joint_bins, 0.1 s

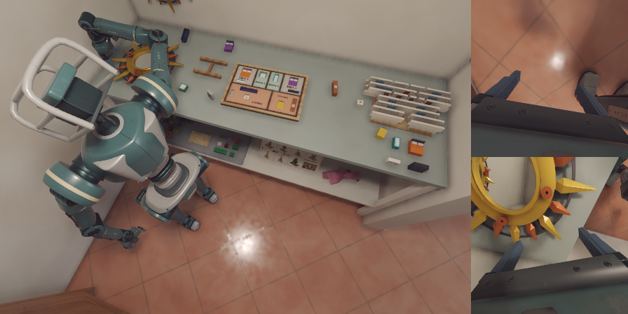R joints 85 52 -68 83 -97 107 -13, 518 -345 953, 1 -1 -100, -67 75 -2, 110. L joints 10 26 -115 27 -138 -1 -110, 95 375 295, -1 1 -100, 0 -100 -1, 110. Torso joints 311. Base. Camera -559 97 1796, 25 -32 -91, -85 -53 -5

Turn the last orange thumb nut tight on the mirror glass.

128 127 127 131 129 129 100 255 128 128 128 128 128 128 128 255 128 128 128 128
